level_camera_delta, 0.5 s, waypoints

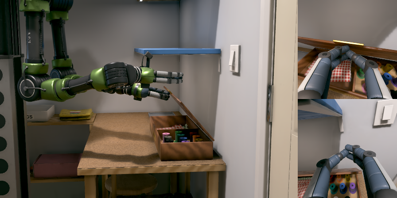R 105 112 1342, 99 9 8, 8 0 -100, 0, tips 0 -5 144, 12 3 147, -12 4 146. L 69 207 1563, 93 24 29, 28 8 -96, 0, tips 0 5 144, 12 -4 146, -12 -3 146. Base. Camera 410, 0 14 99, 100 1 0

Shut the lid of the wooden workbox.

R461499492499500504500t500501500i500498499m500499500 L459543497502503508500t500500499i500500500m500500500 B500500500
